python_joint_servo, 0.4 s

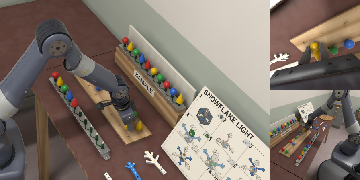R joints -4 43 89 0 30 1, 582 33 840, 30 2 -95, -5 100 0, 28. Torso joints 460. Camera 72 -1093 2113, 31 68 -66, 94 -32 11
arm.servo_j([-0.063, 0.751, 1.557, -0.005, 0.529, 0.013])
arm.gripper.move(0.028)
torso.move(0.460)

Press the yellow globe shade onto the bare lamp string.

arm.servo_j([-0.145, 0.586, 1.724, -0.001, 0.525, -0.001])
arm.gripper.move(0.000)
